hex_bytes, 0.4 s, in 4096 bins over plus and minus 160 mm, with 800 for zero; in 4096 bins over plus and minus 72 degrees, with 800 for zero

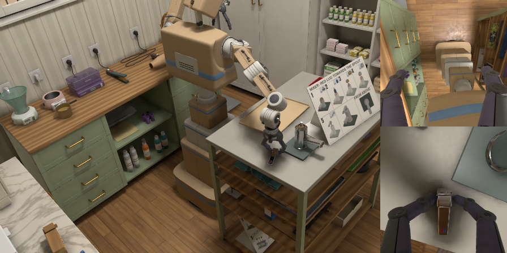R 245 1159 1343, 12 98 18, 88 -2 -47, 29, tips 0 -22 145, 0 24 146. L 82 887 2314, 0 100 0, 68 0 -73, 126, tips 0 75 146, 0 -74 147. Base. Camera 2035, -8 58 81, 99 14 0

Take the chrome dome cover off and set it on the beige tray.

9428C25517D47AD91074980074B80C8008A07FF8007FA801800800800000800800800800800800800800800
